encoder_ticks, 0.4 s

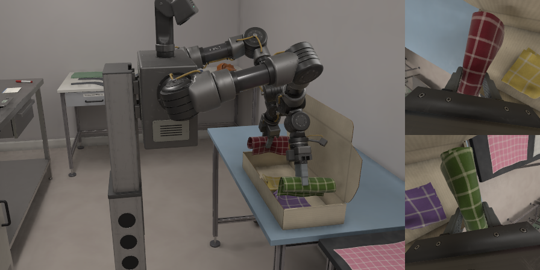R joints 107 2 -136 101 -70 12 5, 491 -211 147, -1 -44 -90, -6 -90 44, 45. L joints 108 -1 -136 100 -69 12 7, 495 192 148, 1 44 -90, 7 -89 -44, 45. Torso joints 789. Base. Camera -65 -1397 776, 16 93 -34, 98 -17 -1
3268,2068,505,3199,1257,2181,2106,45,3274,2032,501,3187,1266,2187,2127,45,789,0,0,2048

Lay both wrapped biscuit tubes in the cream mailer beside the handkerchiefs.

3215,2075,502,3170,1253,2117,2060,40,3221,2040,498,3159,1263,2120,2069,40,789,0,0,2048
